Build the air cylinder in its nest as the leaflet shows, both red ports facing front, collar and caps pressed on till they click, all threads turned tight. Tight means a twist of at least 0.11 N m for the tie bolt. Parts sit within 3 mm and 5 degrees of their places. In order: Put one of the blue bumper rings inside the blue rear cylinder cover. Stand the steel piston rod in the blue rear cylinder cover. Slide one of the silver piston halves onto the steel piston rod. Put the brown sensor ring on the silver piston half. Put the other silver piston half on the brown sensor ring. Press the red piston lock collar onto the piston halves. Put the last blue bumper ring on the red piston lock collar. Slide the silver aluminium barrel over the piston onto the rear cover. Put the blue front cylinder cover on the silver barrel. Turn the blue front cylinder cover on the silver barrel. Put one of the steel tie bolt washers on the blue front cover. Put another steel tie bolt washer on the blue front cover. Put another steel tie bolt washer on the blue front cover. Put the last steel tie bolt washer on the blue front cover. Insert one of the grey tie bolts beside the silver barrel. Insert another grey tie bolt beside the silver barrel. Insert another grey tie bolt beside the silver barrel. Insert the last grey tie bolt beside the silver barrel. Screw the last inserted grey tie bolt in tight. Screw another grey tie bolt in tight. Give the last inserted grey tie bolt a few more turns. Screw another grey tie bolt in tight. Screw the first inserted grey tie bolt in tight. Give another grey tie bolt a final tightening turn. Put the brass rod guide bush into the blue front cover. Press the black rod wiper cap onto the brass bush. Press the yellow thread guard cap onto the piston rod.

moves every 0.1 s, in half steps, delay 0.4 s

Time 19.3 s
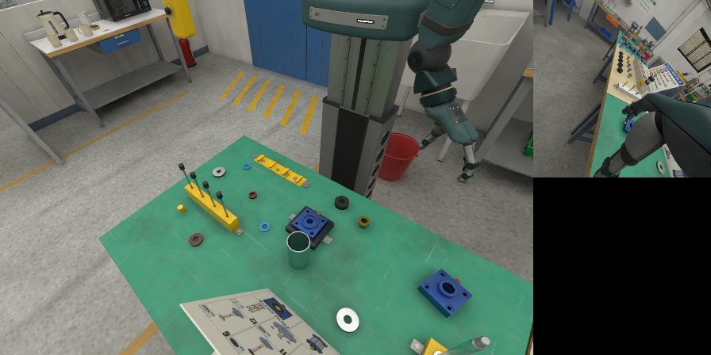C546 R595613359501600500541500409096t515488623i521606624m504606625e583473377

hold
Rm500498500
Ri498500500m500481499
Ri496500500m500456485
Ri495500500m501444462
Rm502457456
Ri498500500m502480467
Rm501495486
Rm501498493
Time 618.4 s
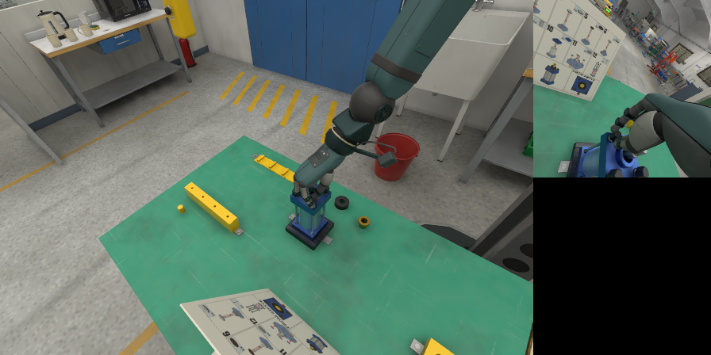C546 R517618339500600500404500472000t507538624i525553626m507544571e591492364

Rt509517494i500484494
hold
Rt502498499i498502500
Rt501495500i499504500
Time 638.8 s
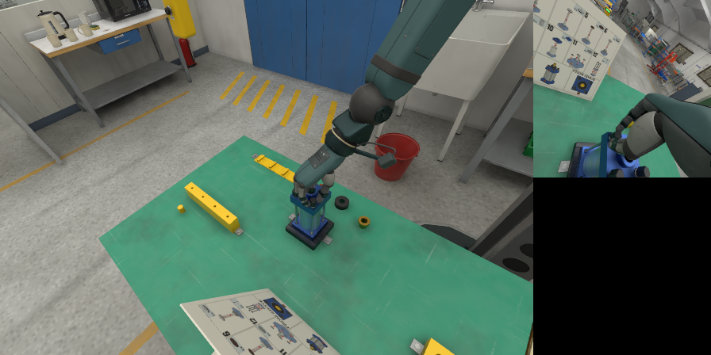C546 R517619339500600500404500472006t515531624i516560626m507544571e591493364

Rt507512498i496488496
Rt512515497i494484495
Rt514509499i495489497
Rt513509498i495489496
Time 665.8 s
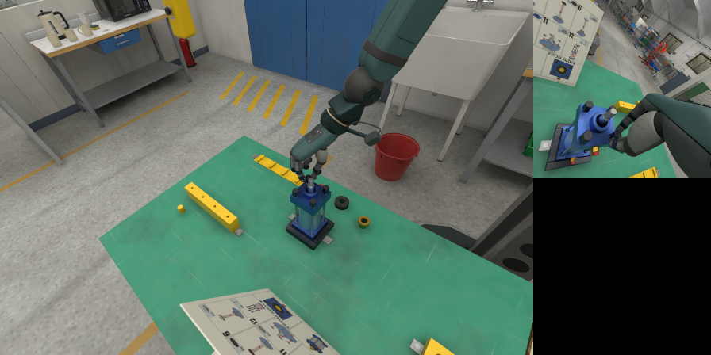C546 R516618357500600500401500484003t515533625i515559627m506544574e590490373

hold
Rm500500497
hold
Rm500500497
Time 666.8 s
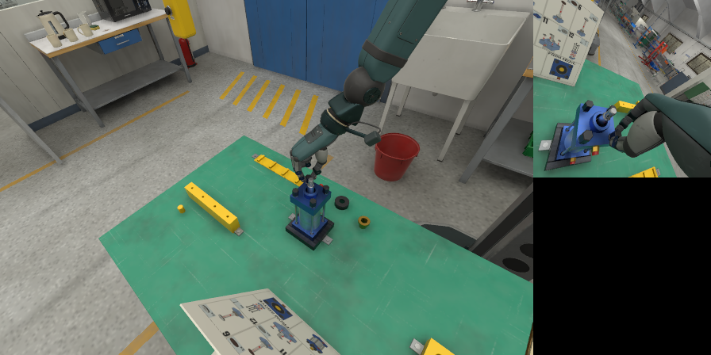C546 R516618357500600500401500484002t515535624i517558626m506544565e590490373

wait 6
Rt501508497i501492497m500500501
Rt500496500i500504500m500500502
Rt498495500i501505500m500500503
Rt494497500i505503500m500500503
Rt491501500i509499500
Rt489505500i510495500m500500502
Rt493507500i507493500
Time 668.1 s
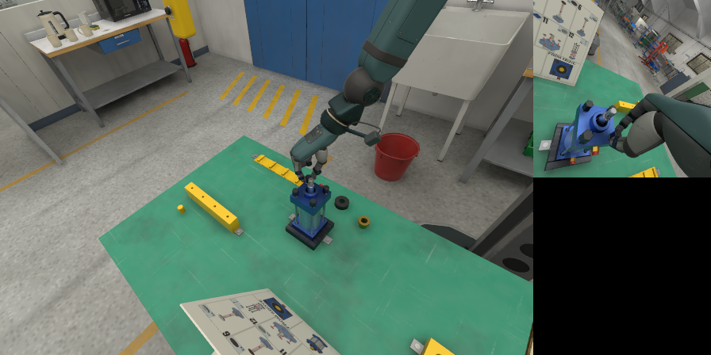C546 R516618357500600500401500484003t515534624i517559626m506544563e590490373

Rt501509500i501491499m500500502
Rt509513498i494487496
Rt513515497i492484494
Rt514509498i494489496
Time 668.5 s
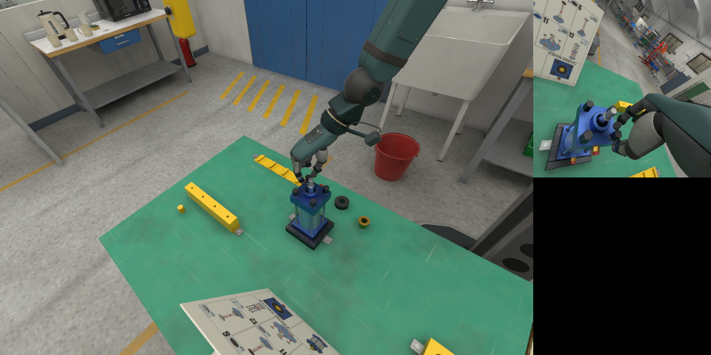C546 R516618357500600500401500484005t507532624i525560626m506544566e590490373

Ri496489496
Rt513511496m500500501
Rt512513495i497487494
Rt511515494i496486493
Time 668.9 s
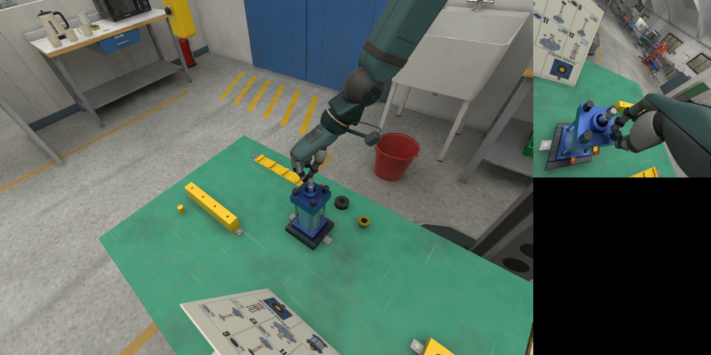C546 R517618357500600500401500484000t506539624i525554626m506544568e590490373

R502500496t510516494i496485493
hold
Rt509518494i499483494
Rt508518493
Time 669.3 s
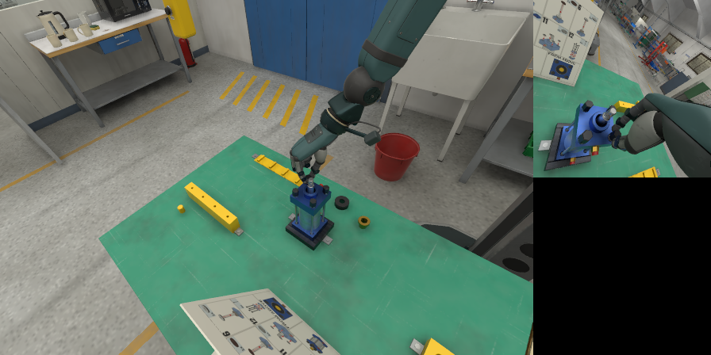C546 R516618358500600500401500484000t511536625i523556627m506544569e590490373

Rt504499499i498501500
Rt503496500i498504500
Rt502495500i498505500
Rt497497500i502503500
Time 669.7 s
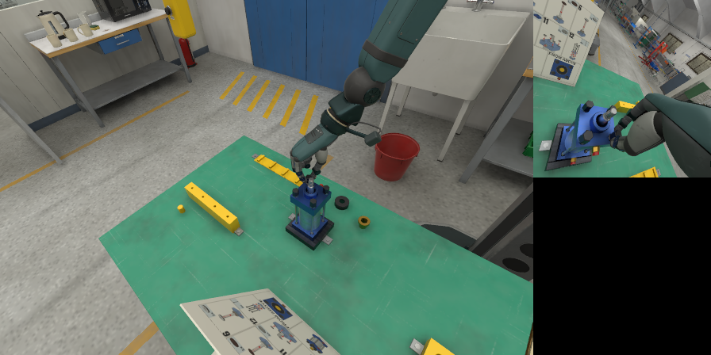C546 R516618357500600500401500484001t514535625i518558626m506544569e590490373

R500500504t491500500i508500500
Rt488504500i512496500
Rt489506500i511494500
Rt496508500i504492499
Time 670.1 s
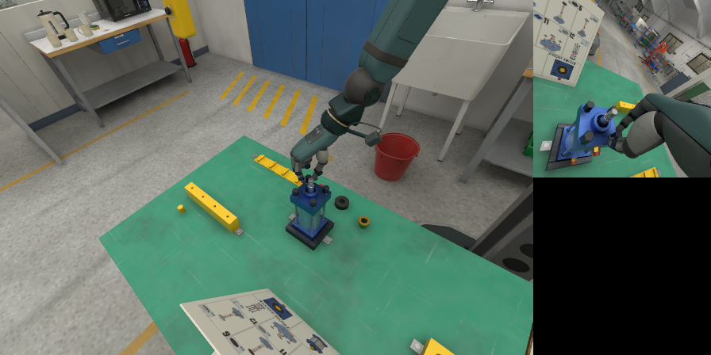C546 R517618357500600500401500484006t517532625i516561626m506544569e590490373

Rt505512499i496488497
Rt512515497i492484495
Rt514510498i494489496
hold
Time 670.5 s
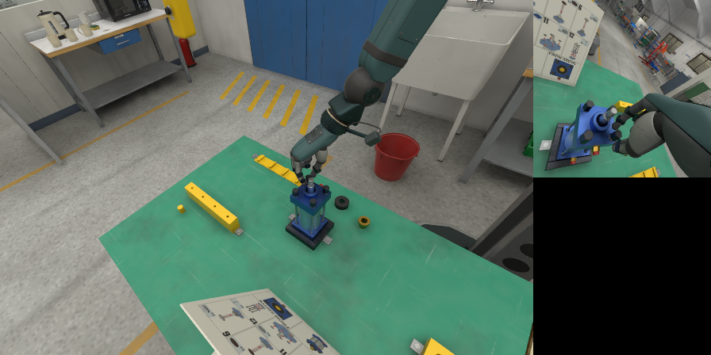C546 R517618357500600500401500484004t506533625i527559627m506545569e590490373

Rt513510497
Rt512512496i496488495
Rt512514495i496486494
Rt511515494i496485493
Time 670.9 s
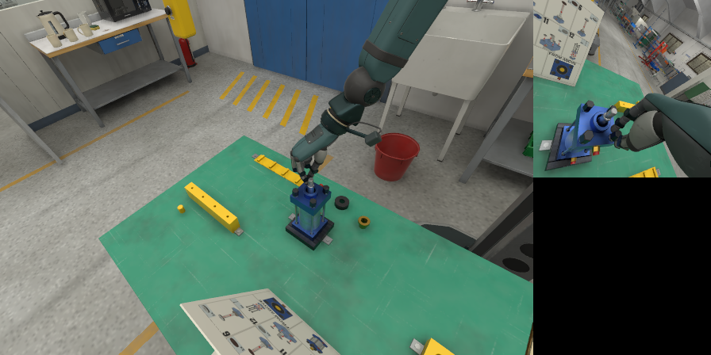C546 R517618357500600500401500484000t507539625i525554626m506545569e590490373

R502500498t510516493i497484493
Rt509517493
Rt509518493
Rt505500500i497501500
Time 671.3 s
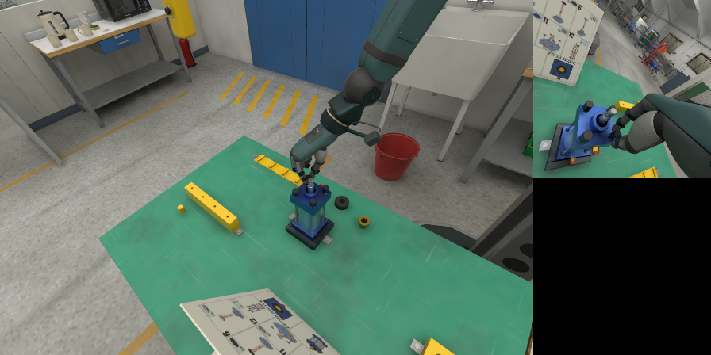C546 R516618357500600500401500484000t511536625i522556627m506545569e590490373

Rt505497500i497504500
Rt504495500i497505500
Rt499496499i500503499
R498500502t493498500i506501500
